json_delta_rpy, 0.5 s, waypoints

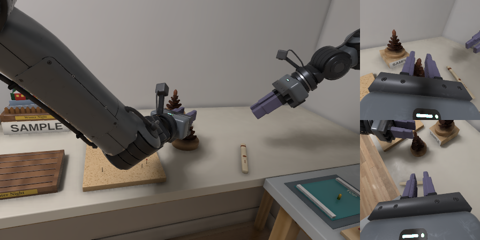R 343 -196 136, 29 63 -72, 91 -42 0, 19. L 414 -16 103, 70 -71 -9, -71 -70 0, 28. Base. Camera -144 221 354, 85 -33 -41, -32 -94 10

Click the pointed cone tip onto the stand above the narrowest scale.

{"right": {"position": {"x": 0.1, "y": 0.2, "z": 0.0}, "rotation": {"roll": -0.4, "pitch": 0.1, "yaw": 0.0}}, "left": {"position": {"x": -46.3, "y": 38.6, "z": 29.7}, "rotation": {"roll": 0.0, "pitch": -0.1, "yaw": 0.0}}, "base": {"forward": 0.0, "left": -0.1, "turn_left": 0.0}}
